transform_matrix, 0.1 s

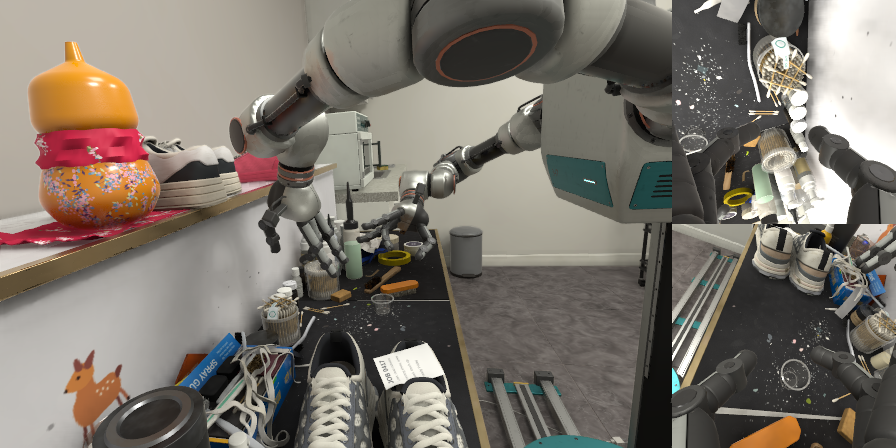R 452 -3 132, 11 86 -49, 92 10 38, 47, tips 0 -34 145, 23 99 132, 0 31 146, -23 99 132. L 658 160 183, 26 -28 -92, 94 -16 31, 43, tips 0 31 145, 23 -99 132, 0 -29 147, -23 -99 132. Camera 428 777 373, 21 -95 -22, -98 -20 -8
right matrix: -0.374 0.921 0.110 0.452 0.496 0.098 0.863 -0.003 0.784 0.378 -0.493 0.132; gripper: 0.047; thumb: 0.000 -0.034 0.145; index: 0.023 0.099 0.132; middle: 0.000 0.031 0.146; ring: -0.023 0.099 0.132
left matrix: 0.235 0.936 0.262 0.658 0.946 -0.158 -0.282 0.160 -0.223 0.314 -0.923 0.183; gripper: 0.043; thumb: 0.000 0.031 0.145; index: 0.023 -0.099 0.132; middle: 0.000 -0.029 0.147; ring: -0.023 -0.099 0.132

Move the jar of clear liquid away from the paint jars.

right matrix: -0.270 0.946 0.178 0.445 0.442 -0.043 0.896 0.009 0.855 0.321 -0.407 0.122; gripper: 0.048; index: 0.023 0.103 0.128; middle: 0.000 0.032 0.146; ring: -0.023 0.103 0.128
left matrix: 0.111 0.947 0.303 0.666 0.958 -0.021 -0.286 0.140 -0.264 0.322 -0.909 0.165; index: 0.023 -0.104 0.128; ring: -0.023 -0.104 0.128
